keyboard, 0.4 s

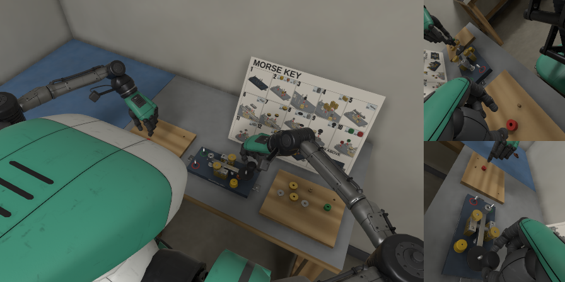R 125 742 529, 1 100 -1, -70 1 71, 14, tips 16 27 124, 16 67 125, 7 45 63, -10 43 56, -22 42 51. L -223 770 692, 0 100 0, -80 0 60, 17, tips 16 -25 125, 15 -69 125, 7 -44 74, -10 -40 66, -21 -39 59. Base. Camera 849, 0 77 64, 100 -1 0

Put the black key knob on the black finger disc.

R> a10 f7 w7 x14
